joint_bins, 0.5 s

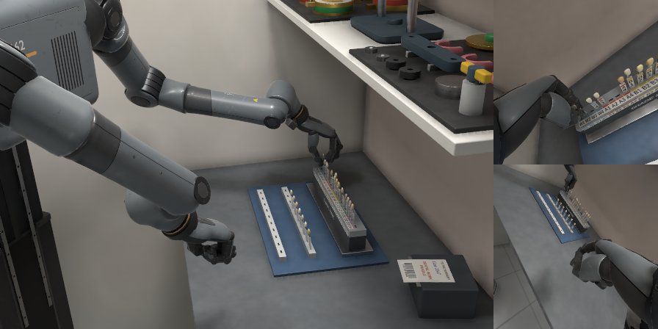R joints 92 47 -120 103 -118 9 -145, 442 -18 157, 1 0 -100, 46 89 0, 0, tips 36 77 95, 30 110 121, 6 41 65, -13 37 59. L joints -10 39 8 87 19 -48 34, 468 598 106, 4 2 -100, -81 -58 -5, 8, tips 23 -40 123, 24 -54 123, 6 -76 125, -15 -76 121. Torso joints 877. Base. Camera 890 -783 804, -38 81 -44, 91 41 -4

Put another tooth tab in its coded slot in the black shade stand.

128 128 128 128 128 128 128 0 128 128 128 128 128 128 128 128 128 128 128 128 128 127 127 126 127 130 128 0 128 128 128 128 128 128 128 128 128 128 128 128 128 128 128 128
